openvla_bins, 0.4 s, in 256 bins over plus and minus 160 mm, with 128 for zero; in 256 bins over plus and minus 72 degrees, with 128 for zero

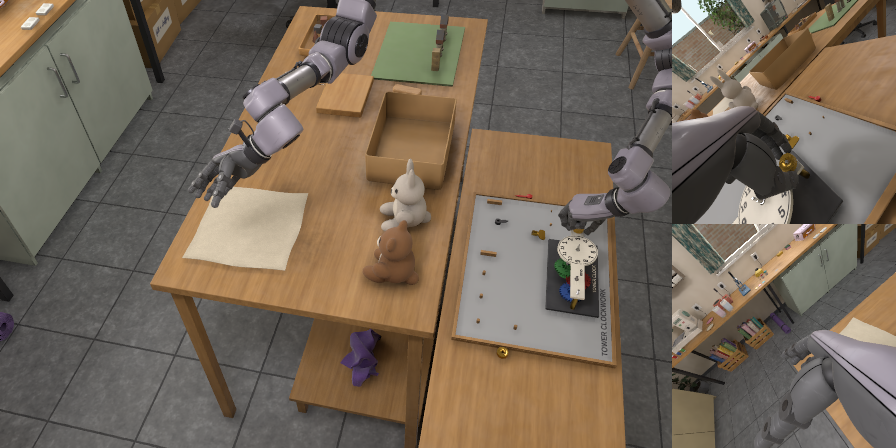R -276 -59 1361, -52 85 -6, -52 -25 82, 96, tips 15 -12 123, 26 105 124, 5 106 125, -16 106 122, -40 102 103. L 599 7 1580, 5 65 76, 84 39 -39, 26, tips 14 -27 124, 22 -68 126, 5 -67 125, -12 -43 56, -28 -40 51. Base. Camera 1305, -6 -67 -74

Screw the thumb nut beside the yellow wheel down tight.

128 128 128 128 128 128 255 128 128 128 128 128 128 128 128 128 128 128 128 128 128 128 128 128 129 123 75 68 79 128 128 128 128 128 128 128 128 128 128 130 133 128 129 132 128 128 128
